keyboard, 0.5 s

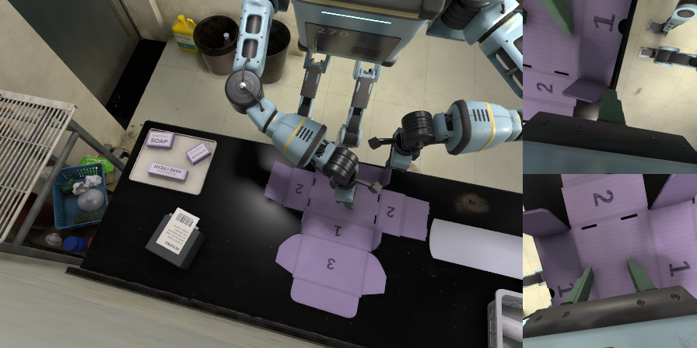R 228 924 300, 33 94 -10, -28 0 -96, 60. L 346 888 391, 0 100 1, 28 -1 96, 0. Base. Camera 941, -5 92 38, 100 5 0

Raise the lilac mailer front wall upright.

L> a10 r24 s35
